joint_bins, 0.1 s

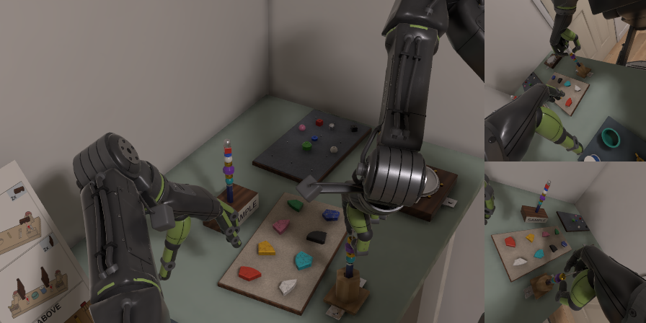R joints 127 12 -114 132 99 -92 165, 320 -100 120, 0 0 -100, 57 -82 -1, 10, tips 17 27 107, 19 60 108, 6 45 65, -10 42 57, -21 41 52. L joints 85 24 -73 71 116 -89 -66, 495 55 137, -2 0 -100, 42 91 -1, 96, tips 15 12 123, 21 -106 124, 4 -106 125, -13 -107 122, -28 -104 102. Torso joints 333. Base. Camera 65 609 789, 44 -69 -57, -86 -52 -3

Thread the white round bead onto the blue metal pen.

128 128 128 128 128 128 128 37 128 128 128 128 128 128 128 129 129 128 127 129 128 127 131 128 128 128 128 128 128 128 255 128 128 128 128 128 128 128 128 128 128 128 128 128 128 128 128 128 128 128
